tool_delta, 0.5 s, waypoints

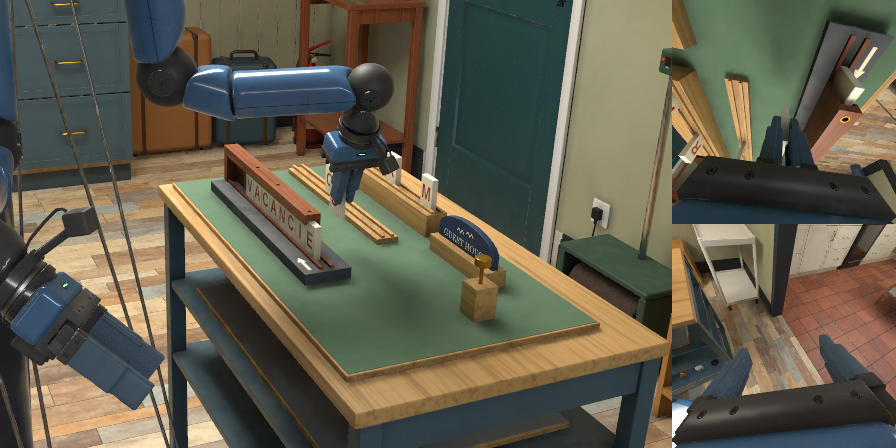R -164 497 818, 80 58 -11, 7 -28 -96, 94. L 37 598 1602, -15 93 33, -90 1 -43, 11. Base. Camera 720, 2 38 93, 100 -4 0

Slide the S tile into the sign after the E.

R500500500 L593544467499501500489 B500500500
